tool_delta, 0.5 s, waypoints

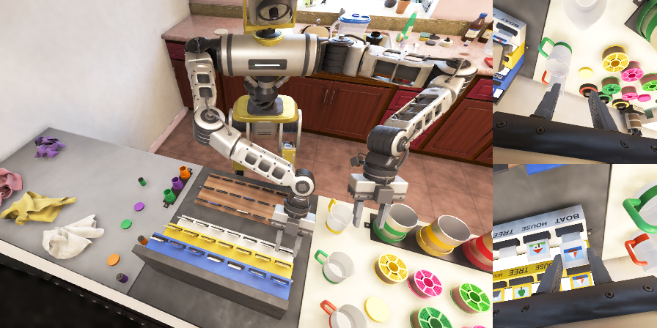R 93 646 226, -17 84 -52, 95 0 -32, 38. L 288 528 250, -3 87 -49, 100 0 -7, 46. Base. Camera 714, -2 76 65, 100 3 0

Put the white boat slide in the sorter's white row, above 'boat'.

R511499513501500501496 L500500500 B500500500
